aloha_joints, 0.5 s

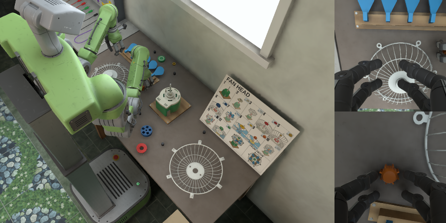R joints -42 13 32 58 134 128 72, 448 126 22, 0 0 -100, -24 97 0, 39, tips 19 -26 147, 18 28 148, -18 27 146, -18 -26 147. L joints 20 -33 93 57 73 -162 143, 421 323 167, 0 0 -100, 0 -100 0, 26, tips 18 21 146, 18 -21 147, -18 -21 147, -18 21 147. Torso joints 736. Base. Camera -127 -734 1350, 35 40 -84, 75 -66 0
[0.351, -0.567, 1.628, 0.994, 1.271, -2.835, 2.490, 0.21, 0.018, 0.021, 0.146, 0.018, -0.021, 0.147, -0.018, -0.021, 0.147, -0.018, 0.021, 0.147, -0.724, 0.228, 0.550, 1.009, 2.337, 2.237, 1.252, 0.31, 0.019, -0.026, 0.147, 0.018, 0.028, 0.148, -0.018, 0.027, 0.146, -0.018, -0.026, 0.147, 0.736, 0.000, 0.000, 0.000]

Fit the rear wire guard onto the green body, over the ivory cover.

[0.102, -0.428, 1.631, 0.843, 1.234, -2.801, 2.498, 0.21, 0.018, 0.021, 0.146, 0.018, -0.021, 0.147, -0.018, -0.021, 0.147, -0.018, 0.021, 0.147, -0.591, 0.158, 0.843, 0.972, 2.080, 2.589, 0.881, 0.29, 0.019, -0.026, 0.147, 0.018, 0.026, 0.147, -0.018, 0.027, 0.146, -0.018, -0.026, 0.147, 0.735, 0.000, 0.000, 0.000]
